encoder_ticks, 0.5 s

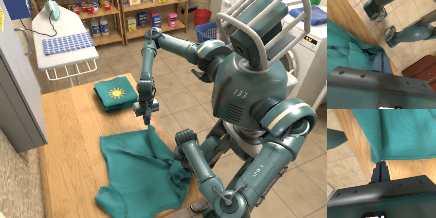R joints 92 68 -110 129 -101 75 -26, 341 -262 71, 1 0 -100, 100 -3 1, 3. L joints 75 24 -98 120 -98 83 -41, 267 38 42, -19 0 -98, -65 75 12, 3. Torso joints 383. Base. Camera 622 536 928, -31 -67 -68, -91 42 0
3100,2819,796,3512,895,2904,1750,3,2902,2318,928,3416,928,2994,1579,3,383,0,0,2048

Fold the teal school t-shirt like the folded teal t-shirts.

3078,2890,783,3599,847,2906,1798,6,2898,2322,924,3426,921,2993,1585,5,383,0,0,2048
